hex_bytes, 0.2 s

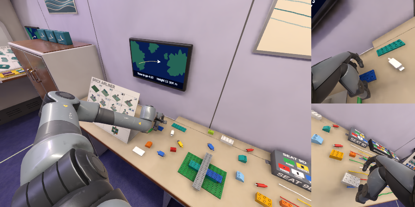R 436 547 53, 1 100 0, 88 -1 47, 26, tips 17 17 108, 27 75 109, 6 43 75, -13 40 67. L 19 588 591, 3 100 5, -34 5 -94, 25, tips 17 -18 107, 27 -75 109, 6 -44 75, -13 -41 67. Base. Head 45 35. Camera 1392, 0 57 82, 100 0 0

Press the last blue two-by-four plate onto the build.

800800800800800800BC280080080080080080080080080080080080080980A8CB800800800BC6800800800800800800800800800800800800800800800800800
